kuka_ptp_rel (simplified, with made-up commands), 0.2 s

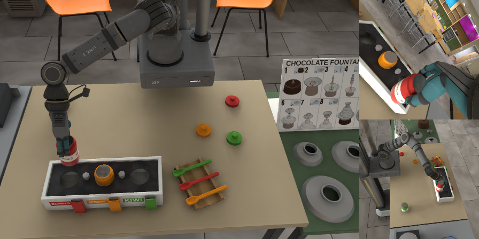R joints 4 51 -57 85 -96 -58 89, 509 -313 183, -1 -10 -100, 100 5 -1, 51, tips 13 6 105, 19 69 106, 4 69 105. Torso joints 588. Base. Camera 1082 -38 962, -64 7 -77, 7 100 2

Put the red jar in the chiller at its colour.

PTP_REL {A1 0.98, A2 4.52, A3 0.74, A4 -7.08, A5 -0.34, A6 1.85, A7 6.08}
GRIP(36.6)
